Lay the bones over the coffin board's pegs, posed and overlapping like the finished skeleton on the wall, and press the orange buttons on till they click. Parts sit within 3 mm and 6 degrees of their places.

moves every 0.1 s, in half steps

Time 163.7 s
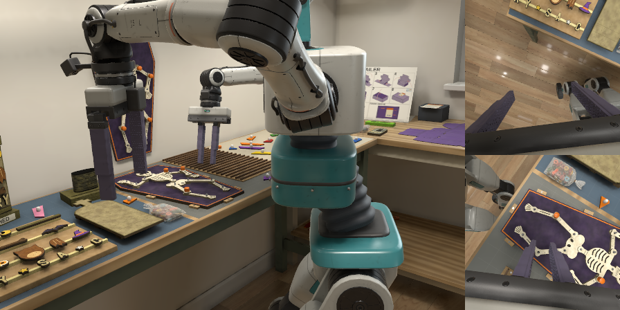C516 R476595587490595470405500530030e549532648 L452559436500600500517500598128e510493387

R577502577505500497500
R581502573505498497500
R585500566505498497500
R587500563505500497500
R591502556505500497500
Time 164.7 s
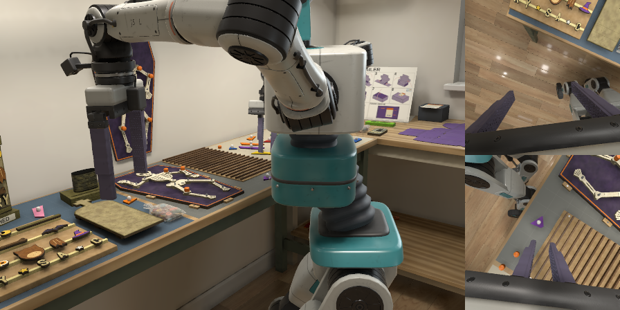C516 R529598621493597479404500529030e607518628 L452558436500600500518500598128e509493387

R590546525e560488437
R572546516504500498500e538496453
R543536509
R518522504
R504510503
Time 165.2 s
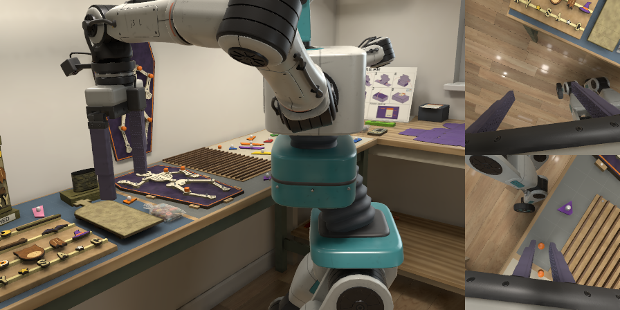C516 R545608625493598481404499530030e617516617 L452559436500600500517500598128e509493387

hold
R500500500
hold
hold
R500506500
R502514499
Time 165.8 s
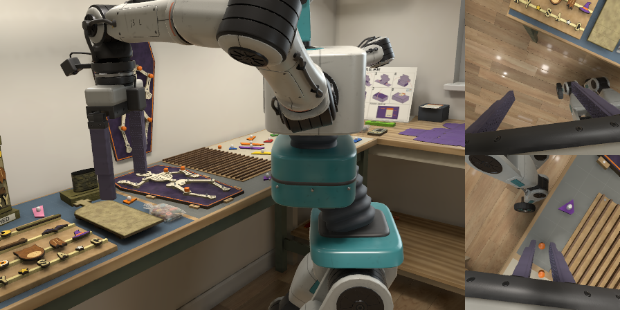C516 R545609625494598481404500530030e616516618 L452559436500600500517500598128e509493387

R502518499
R500520500
R500516500
R500512500
R500508500
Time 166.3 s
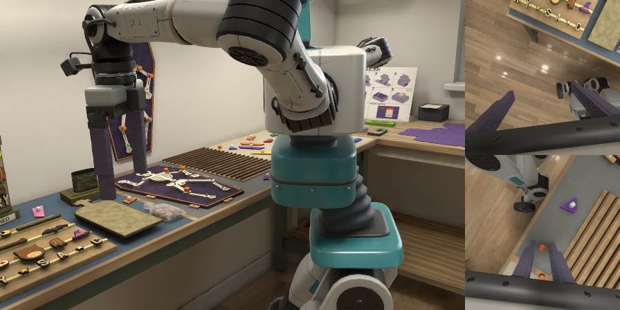C516 R545613625494598481404500530030e615516619 L452559436500600500517500598128e509493387

hold
R500502500
R500500500500500500470
R500500500
hold
hold
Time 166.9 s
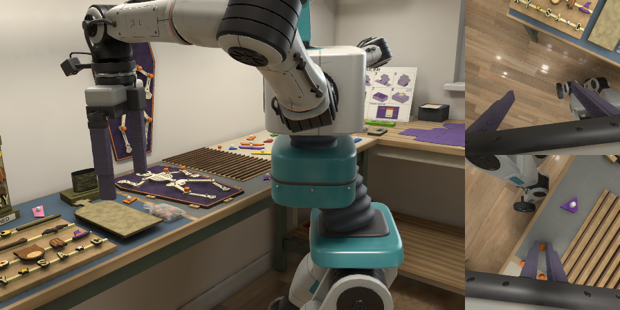C516 R545614625494598481404500530015e615516619 L452559436500600500517500598128e509493387

hold
hold
R500486500
R500470500
R496446500e509496486
R485428501e505500493
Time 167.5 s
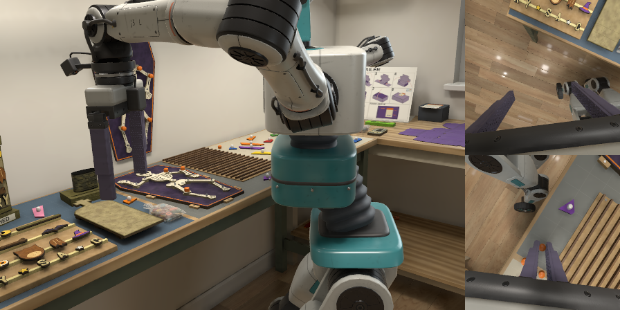C516 R545607625494598481404500530014e616515617 L452559436500600500517500598128e509493387

R458432502
R431450502
R407474499
R393492493
R391500482500500500500
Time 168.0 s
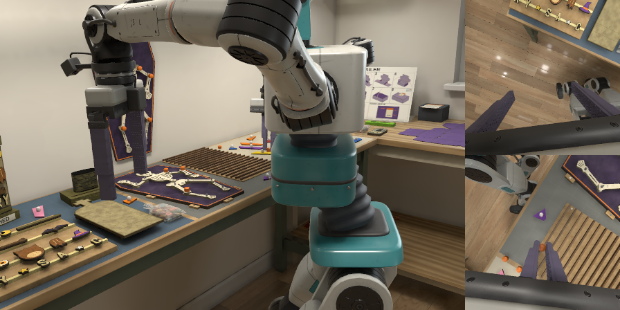C516 R525596625495598481404501529014e602517632 L452559436500600500517500598128e509493387

R396500473e403530565
R400500464e402536554
R406500454
R411502443
R415506434
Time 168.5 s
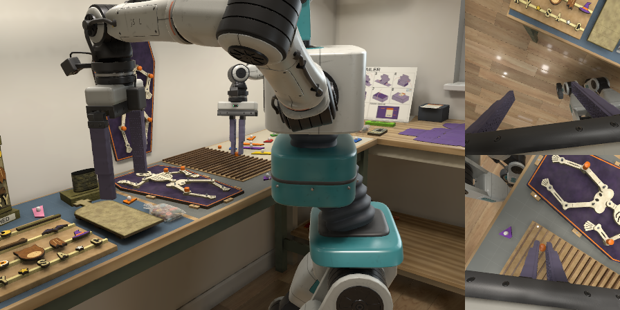C516 R498596614495598481404501529014e574525646 L452558436500600500518500598128e509493387

R422516425
R429526420
R441536422
R457538435
R474530459
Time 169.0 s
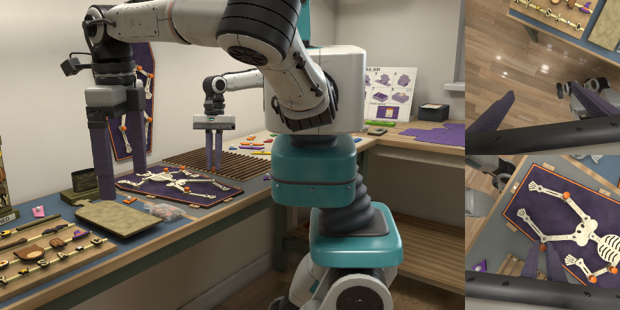C516 R480603594495598481404501529014e547534648 L452559436500600500517500598128e509493387

R491518482
R498508496
hold
R500500500
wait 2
R500502500
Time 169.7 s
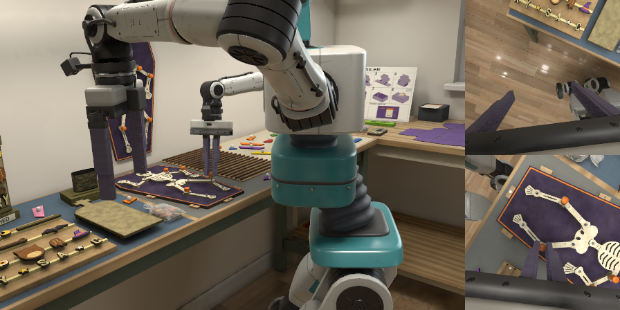C516 R479606591494598481404500529014e544535647 L452559436500600500517500598128e509493387

R500504500
R502506499
R502508499
R500510500
R500510500
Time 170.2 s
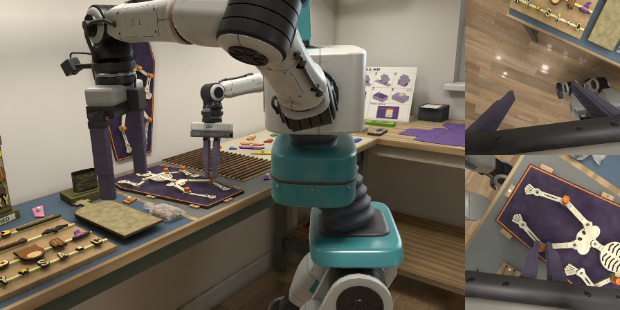C516 R479608591494598481404500529014e544536647 L452559436500600500517500598128e509493387

R500508500
hold
hold
R498502501500500500510
R500502500500500500506
hold
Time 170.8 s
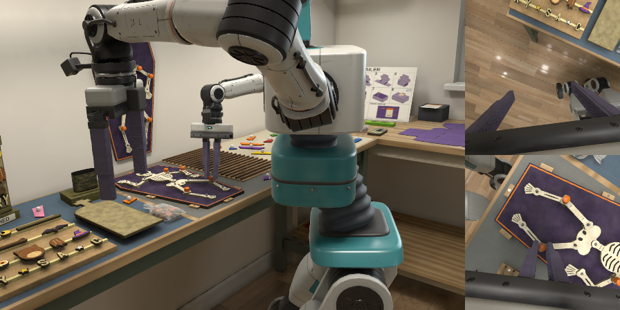C516 R479609591494598481404500529024e544536647 L452559436500600500517500598128e509493387

hold
R499494498
R498484496
R499480494
R499486489
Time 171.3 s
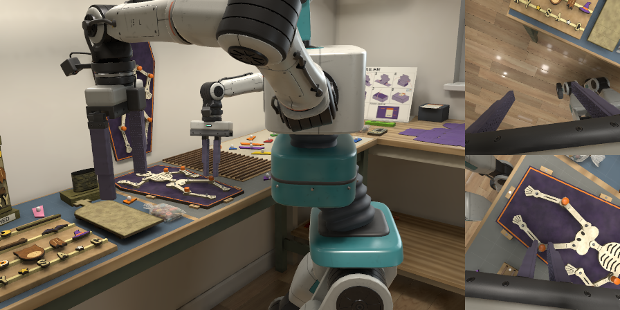C516 R479607591494598481404500530020e544536647 L452559436500600500517500598128e509493387

R499494489
R499498494
hold
hold
R500500500500500500479
hold
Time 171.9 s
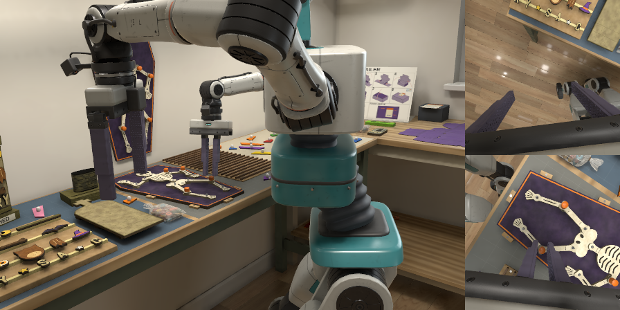C516 R479605589494598481404500529020e543536647 L452559436500600500517500598128e509493387

hold
hold
hold
hold
R500504500
R500508500
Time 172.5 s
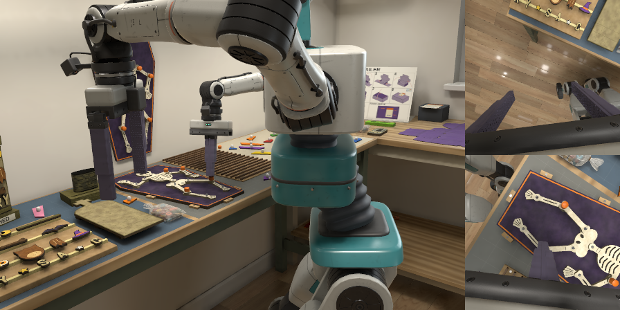C516 R479606589494598481404500529000e543536647 L452559436500600500517500598128e509493387

R500508500
R500506500
hold
hold
R500516500
R499526498
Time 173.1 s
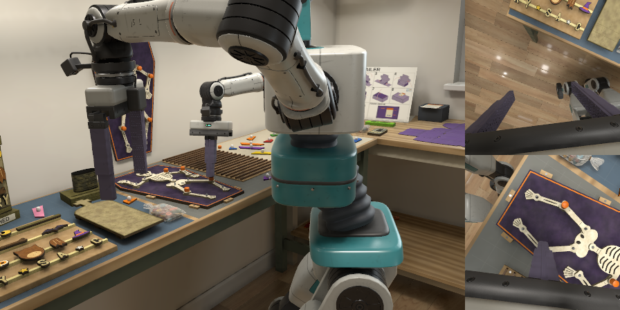C516 R479606589494598481404500529000e543536647 L452558436500600500518500598128e509493387

R499534498
R499540498
R499542498
R499540498
R499530498
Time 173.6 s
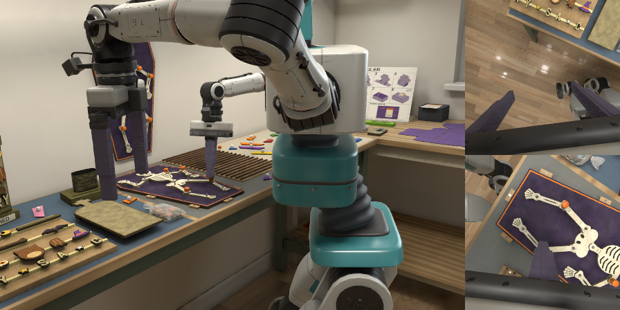C516 R479606589494598482404499530000e542536647 L453559436500600500518500598128e509493387

R500520500
R500512500
R500504500
hold
hold
